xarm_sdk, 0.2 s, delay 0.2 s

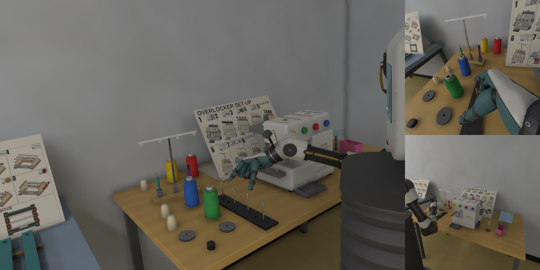R 500 -254 834, 36 61 -71, 86 -51 0, 66, tips 15 -8 124, 15 102 125, 6 44 74, -10 40 66, -21 39 60. Base. Camera 145 688 1277, 44 -86 -25, -90 -43 -10
arm.set_servo_cartesian([499.8, -253.9, 834.2, 180.0, -45.2, 59.6])
arm.set_gripper_position(585)
arm.move_thumb(15.1, -8.3, 124.2)
arm.move_index(15.5, 102.0, 125.0)
arm.move_middle(6.1, 43.7, 74.2)
arm.move_ring(-10.1, 40.5, 66.4)
arm.move_little(-21.5, 39.0, 60.0)
base.move(0.0, 0.0, 0.0)

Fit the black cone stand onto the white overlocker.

arm.set_servo_cartesian([499.7, -254.5, 825.2, 180.0, -45.1, 59.6])
arm.set_gripper_position(587)
arm.move_thumb(15.1, -9.2, 123.8)
arm.move_index(15.5, 101.3, 125.1)
arm.move_middle(6.4, 43.7, 74.5)
arm.move_ring(-9.7, 40.4, 66.2)
arm.move_little(-21.4, 38.6, 59.3)
